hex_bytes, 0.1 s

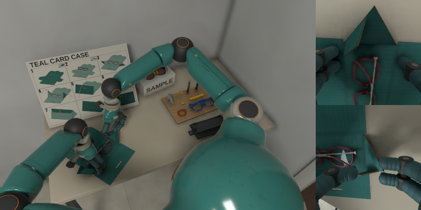R -162 803 535, -7 99 -13, 51 15 85, 26, tips 0 -22 129, 12 21 131, -12 21 131. L -238 834 405, 1 100 -1, -86 1 51, 83, tips 0 51 145, 12 -50 147, -12 -49 147. Base. Camera 852, 2 76 65, 100 -3 0

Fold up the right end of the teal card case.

8018208067EE7FC800CBD8008008008008008008008008007FB8007D18008008004D8800800800800800800800800800800800800
